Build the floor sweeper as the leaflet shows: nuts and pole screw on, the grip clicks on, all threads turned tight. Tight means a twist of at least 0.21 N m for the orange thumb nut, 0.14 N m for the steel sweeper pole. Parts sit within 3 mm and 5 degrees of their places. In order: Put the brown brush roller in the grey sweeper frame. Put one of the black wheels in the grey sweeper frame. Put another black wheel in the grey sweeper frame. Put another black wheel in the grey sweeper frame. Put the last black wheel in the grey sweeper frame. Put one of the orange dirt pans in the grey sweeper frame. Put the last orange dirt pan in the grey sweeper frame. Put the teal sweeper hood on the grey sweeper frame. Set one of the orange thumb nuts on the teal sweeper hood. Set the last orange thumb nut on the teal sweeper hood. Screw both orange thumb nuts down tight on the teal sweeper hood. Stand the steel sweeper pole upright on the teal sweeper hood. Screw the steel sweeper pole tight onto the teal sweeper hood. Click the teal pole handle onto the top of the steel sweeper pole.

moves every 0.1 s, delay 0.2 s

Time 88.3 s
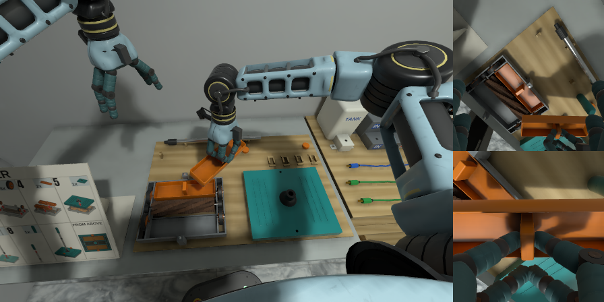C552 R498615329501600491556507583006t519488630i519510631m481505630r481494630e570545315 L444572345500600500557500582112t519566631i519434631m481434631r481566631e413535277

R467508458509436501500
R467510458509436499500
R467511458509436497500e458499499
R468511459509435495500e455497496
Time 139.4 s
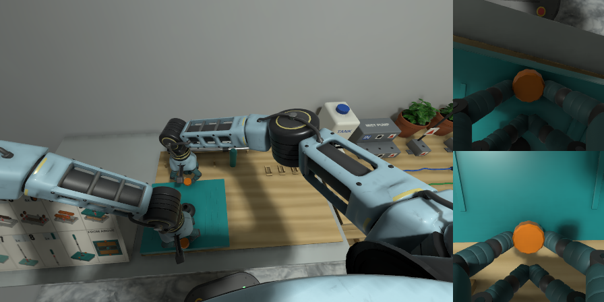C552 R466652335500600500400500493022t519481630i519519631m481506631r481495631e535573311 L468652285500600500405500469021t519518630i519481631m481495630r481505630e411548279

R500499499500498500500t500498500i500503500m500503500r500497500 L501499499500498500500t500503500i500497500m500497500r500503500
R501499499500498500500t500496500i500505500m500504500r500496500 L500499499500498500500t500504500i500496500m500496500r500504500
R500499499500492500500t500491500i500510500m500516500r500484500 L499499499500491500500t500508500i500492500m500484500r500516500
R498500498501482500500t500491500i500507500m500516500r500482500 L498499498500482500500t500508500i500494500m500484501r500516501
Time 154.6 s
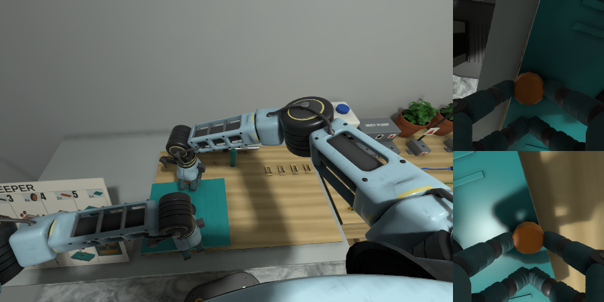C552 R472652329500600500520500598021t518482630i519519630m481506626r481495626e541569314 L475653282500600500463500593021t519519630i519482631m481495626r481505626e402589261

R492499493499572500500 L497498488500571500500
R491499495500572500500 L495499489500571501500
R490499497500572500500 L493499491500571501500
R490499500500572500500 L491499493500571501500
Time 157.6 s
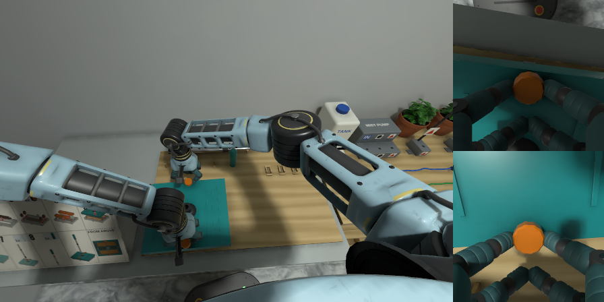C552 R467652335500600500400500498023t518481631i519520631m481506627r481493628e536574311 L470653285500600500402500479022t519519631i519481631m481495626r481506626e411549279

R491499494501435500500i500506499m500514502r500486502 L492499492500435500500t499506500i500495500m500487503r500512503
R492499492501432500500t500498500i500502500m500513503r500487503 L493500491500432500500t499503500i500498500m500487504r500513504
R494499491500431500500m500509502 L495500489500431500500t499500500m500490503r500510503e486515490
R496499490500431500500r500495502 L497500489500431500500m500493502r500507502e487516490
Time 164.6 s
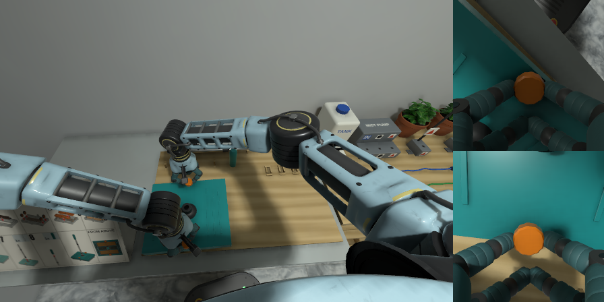C552 R467653335500600500401500486021t518482630i519519631m481507627r481496627e535574310 L469653283500600500426500433021t519519630i519482631m481495626r481505626e407553277

hold
hold
L500499499500502500500
hold
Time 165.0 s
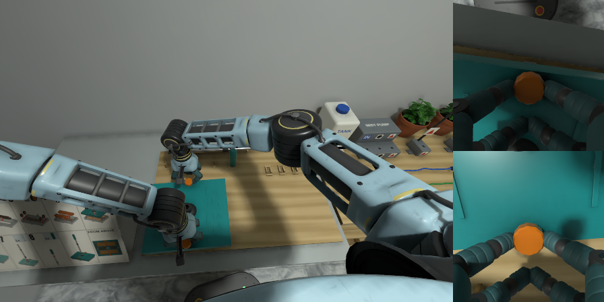C552 R467653335500600500400500499021t518482630i519519631m481507627r481496627e536574311 L471653285500600500402500479021t519519630i519482631m481495626r481505626e412549279

hold
Li500535480
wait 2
R500498498t501522490i499465481r500520487
Ri499465481
Ri499465481
Ri499465481
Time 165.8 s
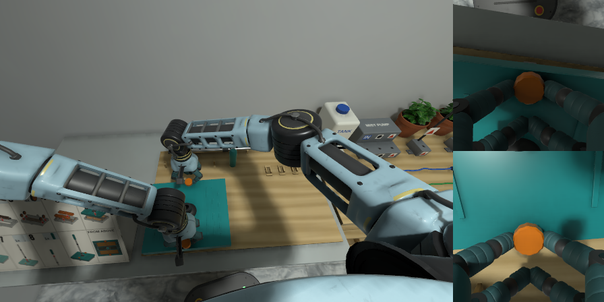C552 R467653335500600500400500499021t518482630i519519631m481507627r481496627e536574311 L471653284500600500402500480021t519519630i519482631m481495626r481505626e412549279

Ri499465481
Ri499465481
Ri499465481
R501498498500499500500t500512496i499481493m500489495r500511494 L501498500500499500500t500488496i500519492m500510495r500490495
R501498498500498500500t500501500i500501500m500501500r500501500 L500498499500498500500t500499500i500499500m500501500r500501500
R499498498500485500500t500498500i500502500m500502500r500498500 L498499499500485500500t500502500i500498500m500498500r500502500
R495499497500464500500t500496500i500504500m500504500r500496500 L495499497500464500500t500504500i500496500m500496500r500504500
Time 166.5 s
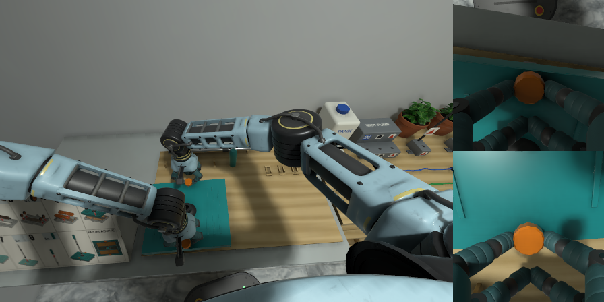C552 R467653335500600500400500499021t518482630i519519631m481507627r481496627e536574311 L471653284500600500402500480021t519519630i519482631m481495626r481505626e412549279

R492499496500445500500t500493500i500505500m500509501r500487502 L493499495500445500500t500506500i500495500m500489502r500510502
R491499494500435500500t500493500i500505499m500512502r500485503 L492500492500435500500t500506500m500486503r500513503e484512491
R492499492500432500500t500498500i500502500m500512503r500485503 L493500491500432500500t500503500m500487503r500513503e486512492
R494499491500431500500m500509502r500490502e494499497 L496500490500431500500t500499501m500490503r500510503e486514491
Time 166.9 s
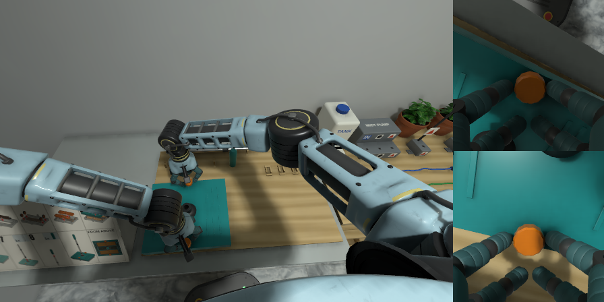C552 R465652334500600500410500456032t518476631i519524631m481513628r481489628e535573311 L469652284500600500420500440031t519525631i519477631m481488628r481512628e409551278

R496499490500431501500r500493501e495497499 L498499489500431500500
R498500489500431501500m500503501r500496501 L499500488500431500500m500496501r500504501
R500499489501431501500m500502501 L502500488500431500500
R502499489501431500500 L504500489500431500500
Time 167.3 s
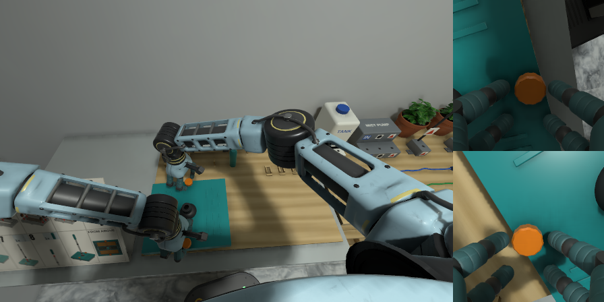C552 R463652331500600499471499404034t518475631i519526631m481523630r481477630e533573310 L467653281500600500490500401034t519525631i519475631m481477631r481523631e404556275

R504499489500431500500 L506500490500431500500
R506500489500431500500 L508500491500431500500
R508500491500431500500 L509500493500431500500
R510499493500430500500t500500501 L510500495500431500500
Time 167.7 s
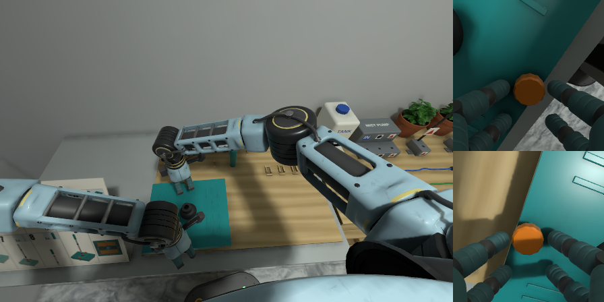C552 R463652328500600500542500409034t518475631i519525631m481525631r481475631e534572311 L468653278500600500558500419034t519525631i519475631m481475631r481525631e401563271

R511499495500430500500 L511499496500431500500e502521495
R512499497500431500500 L512499499501431500500
R512499499500431500500 L512499501501431500500
R512499501500431500500 L511500503500431500500
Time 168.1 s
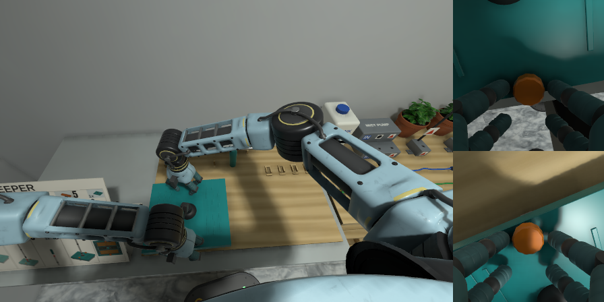C552 R466652326500600500598500480034t518475631i519525631m481525631r481475631e537570312 L472652276500600500600500498034t519525631i519475631m481475631r481525631e400571269

R511499503500431500500 L509500505500431500500
R509500505500431500500 L508500506500431500500
R508500507500431500500 L506500508500431500500
R506500509500431501500 L505500509501432500500e504517492
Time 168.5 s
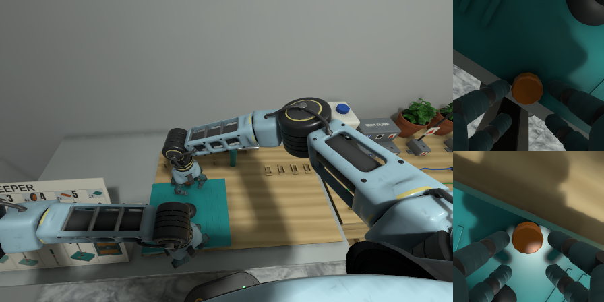C552 R470652326500600500581500558034t518475631i519525631m481525631r481475631e540569313 L475652277500600500569500572034t519525631i519475631m481475631r481525631e401579267

R504499509500431501500 L502500510501431500500e503515492
R502499510500431500500 L500499510501431500500
R500499510500431500500 L498500509500431500500
R498499509500430500500 L496500508500431500500
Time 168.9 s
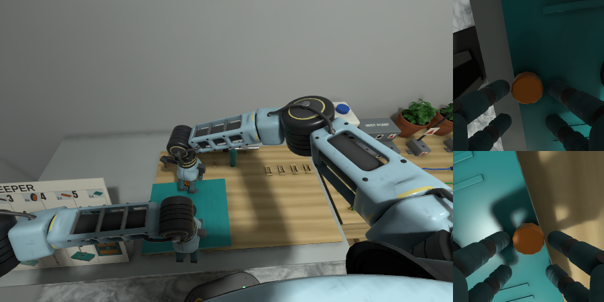C552 R472652329500600500523500597034t518475631i519525631m481525631r481475631e541569314 L476653280500600500505500600034t519525631i519475631m481475631r481525631e403586264

R496500508500430500500 L494500508500431500500
R494500507501430500500 L492499506500431500500
R494500505501443500500 L491500504500432500500
R496499503501465500500 L490500502500432500500e497512483
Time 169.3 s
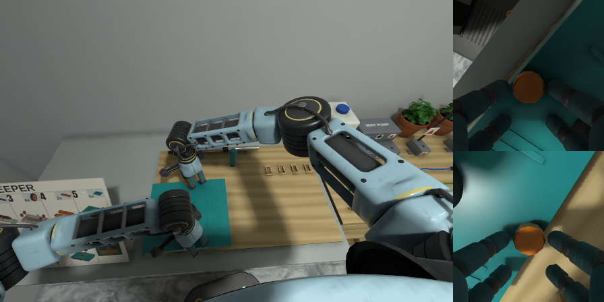C552 R471652333500600499443501582034t518475631i519525631m481525631r481475631e540569313 L475653283500600500430500571034t519525631i519475631m481475631r481525631e403592259

R499499501500485500500 L492500501501444500500
L495500500501465500500
hold
hold
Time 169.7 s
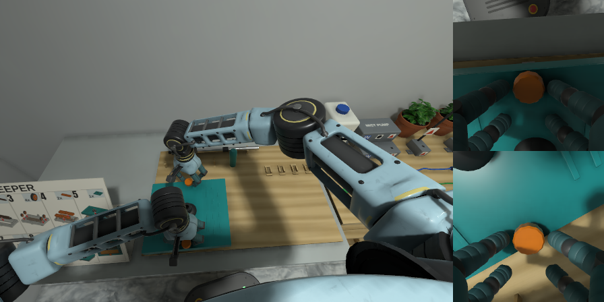C552 R469653334500600500410500544034t518475631i519525631m481525631r481475631e537569313 L471653285500600500400500495034t519525631i519475631m481475631r481525631e402596253

hold
hold
Rt500507500i500494500m500494500r500506500 L501499499t500493500i500506500m500506500r500494500
R501499499500501500500t500513500i500488500m500488500r500512500 L501498499500501500500t500487500i500512500m500512500r500488500
Ri500488500m500488500r500512500 Li500512500m500512500r500488500
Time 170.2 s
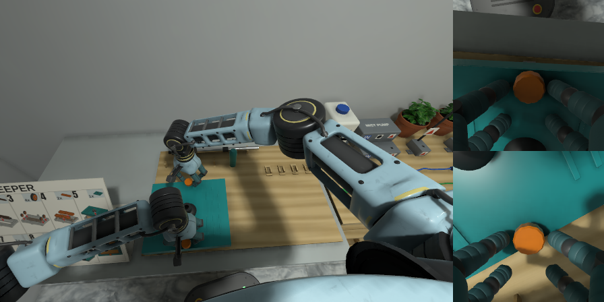C552 R469653334500600500410500544034t518475631i519525631m481525631r481475631e537569313 L471653285500600500401500487033t519525631i519475631m481475631r481525631e402597252

R501500499500502500500t500504498i500494498m500495498r500505498 L501499499500502500500t500497498i500505498m500504498r500496498
R501500499t500514492i500477489m500482491r500517491 Lt500486492i500522489m500517491r500483491
R501500499500504501500t500525486i500462477m500470480r500530480 L502500499500504501500t500475485i500537477m500529480r500471480
R502499498501510500500t500529483i500458471m500466475r500533476 L503499499500510501500t500471483i500542471m500533476r500467476
